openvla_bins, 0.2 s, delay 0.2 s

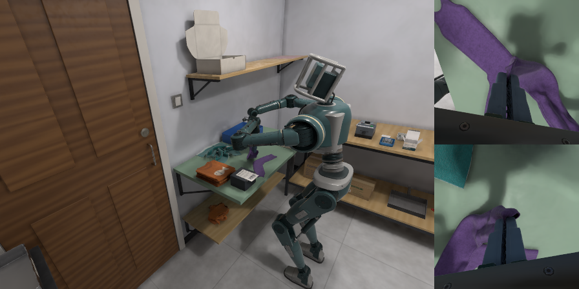R 266 -45 1632, 5 89 46, 63 -38 67, 2. L 255 41 1461, 6 91 42, -50 -34 80, 4. Base. Camera 806, -7 -90 -43

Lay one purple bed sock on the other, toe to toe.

131 119 108 129 143 135 0 102 119 111 129 155 140 13 128 128 128
